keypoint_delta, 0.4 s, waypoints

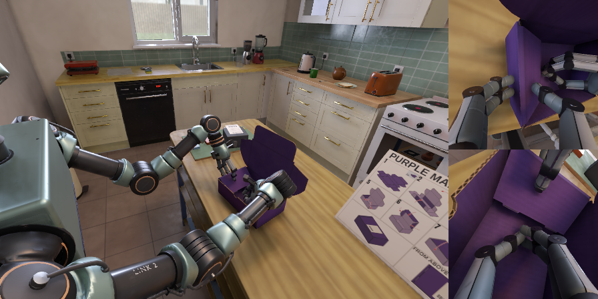R 106 601 641, -33 74 59, 47 -41 78, 0, tips 0 -6 144, 12 2 146, -12 3 145. L 42 559 703, 37 90 -24, 47 -40 -78, 27, tips 0 22 145, 12 -22 146, -12 -22 146. Base. Camera 1473, 1 52 85, 100 -3 0

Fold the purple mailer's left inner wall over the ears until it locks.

R500511500497502498497502498t500501500i500500500m500499502 L501511503489509515504495489t500496499i500503500m500502500 B500500500
